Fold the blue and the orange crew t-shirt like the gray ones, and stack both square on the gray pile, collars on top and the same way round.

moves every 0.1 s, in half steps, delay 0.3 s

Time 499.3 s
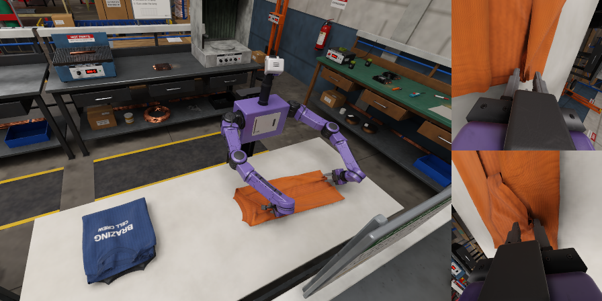C543 R583767417494588548528547417030e530708452 L685768480463576554475436573030e687706530

R500458481462496500503e448480494 L499454464462506474503
R498462487467496501500 L496460472462504477500
R498468492474498501500 L495468481469504481500
R498480496484498500500 L495478490479502488500
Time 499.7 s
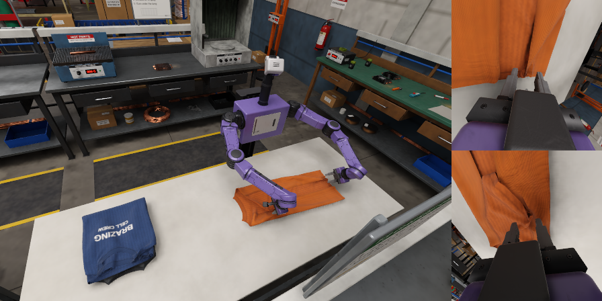C543 R583762413494594534530534411041e526705451 L686763475472585544472448581041e688704532

hold
hold
hold
hold
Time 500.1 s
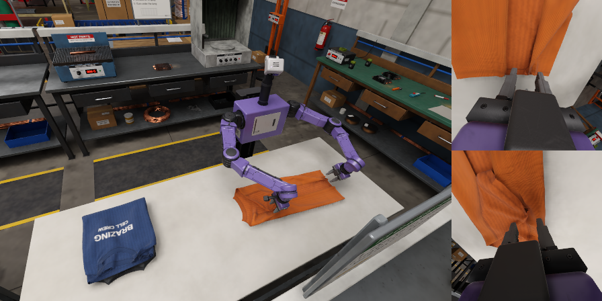C543 R583758412493598521531522408040e519702450 L685758472482593531469465589040e693703538

hold
R493500512497500501504 L484500495499500497504
R484500523495500501513 L468502487494502494513e496516495
R472502539491500504500 L443502479490502489500
R462504552488498504509 L425504473488502486509
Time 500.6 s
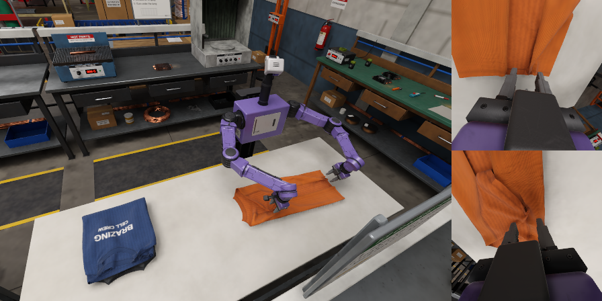C543 R583757412494598520532521408040e519702450 L685758471482594530469466589040e693703539

R459506559486498503500e428502507 L417504471485502482500
R459508559486498503510e431504510 L417508471484502481510
R461510556486500503500e437502511 L423510472484502481500
R465512549486500503509e446502512 L431514475483502482509
